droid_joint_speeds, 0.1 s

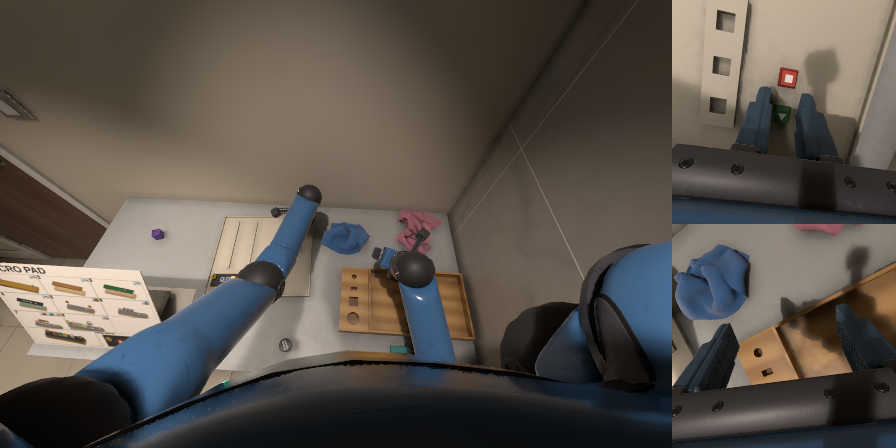R joints -6 -23 140 -8 -88 -145, 384 -214 162, 49 -8 -87, -47 -86 -18, 94. L joints -23 36 46 -19 -87 -73, 598 78 27, 5 33 -94, 99 -13 0, 26. Torso joints 708. Base. Camera 99 -10 840, 53 -7 -84, -14 -99 0

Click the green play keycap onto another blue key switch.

[0.00, 0.00, 0.00, 0.00, 0.00, 0.00, 0.00, 0.00, -0.01, 0.05, 0.00, -0.03, -0.01, 1.00, 0.000, 0.000, 0.000, 0.00]
